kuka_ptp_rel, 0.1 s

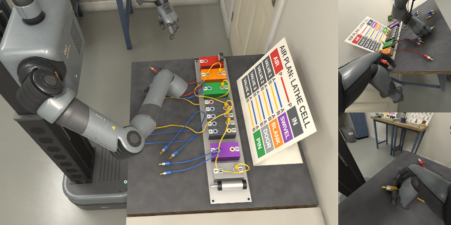R joints 45 27 -72 92 90 -71 -34, 337 47 4, -42 -22 -88, -29 95 -10, 1, tips 16 33 107, 25 56 110, 6 44 67, -13 40 59. L joints 29 104 -57 120 123 -29 -53, 440 355 124, 1 1 -100, -57 82 0, 39, tips 17 -8 116, 27 -84 117, 6 -44 75, -13 -40 66. Torso joints 722. Base. Camera 451 -737 1137, -2 54 -84, 100 -4 -5

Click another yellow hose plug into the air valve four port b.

R: PTP_REL {A1 0.02, A2 2.42, A3 0.79, A4 3.46, A5 -0.78, A6 0.34, A7 1.26}
R: GRIP(0.0)
L: GRIP(39.9)
